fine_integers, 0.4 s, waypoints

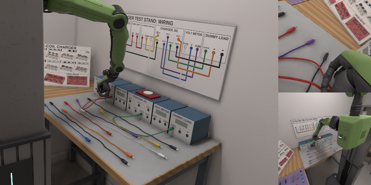R 201 -585 55, -15 0 -99, 99 7 -14, 0, tips 17 35 106, 21 50 108, 6 45 63, -10 42 56. Base. Camera -907 161 536, 70 -64 -31, -65 -76 11
20075,-58503,5546,-20689,-22128,1480,0,1711,3533,10587,2070,4959,10800,628,4486,6342,-1011,4248,5649,0,0,0

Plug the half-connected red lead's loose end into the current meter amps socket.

17854,-60329,3287,-22260,-21856,1869,0,1789,3935,10486,2036,4403,10446,629,4486,6416,-1012,4272,5721,0,0,-4
